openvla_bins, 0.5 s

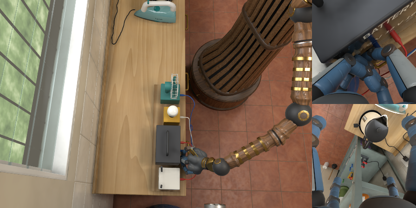R 105 -926 1468, -6 33 94, -95 -31 5, 195, tips 0 -110 179, 109 0 179, 0 109 179, -109 0 179. L 140 294 1496, -58 1 82, -2 -100 0, 4, tips 0 1 162, -26 0 111, -2 -23 164, 17 0 143. Base. Camera 1560, 1 -31 -95

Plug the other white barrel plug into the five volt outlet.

128 128 128 128 128 128 255 128 128 128 128 128 128 128 128 128 128 128 128 132 128 128 128 128 128 0 128 128 128 127 129 126 128 128 128 128 128 128 128 128 128
